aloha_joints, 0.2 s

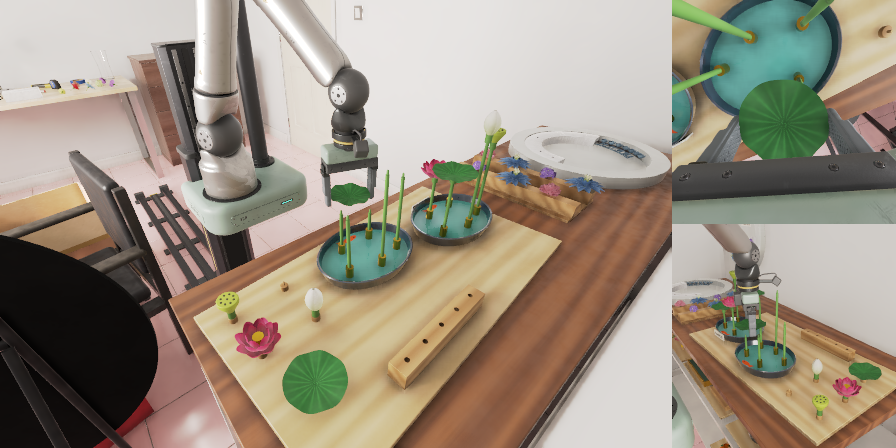R joints -25 10 -5 124 2 45 40, 404 133 165, 0 0 -100, -36 -93 0, 89. Torso joints 496. Camera 894 -286 532, -65 50 -56, 62 78 -3
[-0.432, 0.178, -0.091, 2.171, 0.026, 0.792, 0.691, 0.81, 0.496]

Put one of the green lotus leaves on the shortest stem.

[-0.475, 0.216, -0.068, 2.129, 0.024, 0.796, 0.758, 0.81, 0.496]
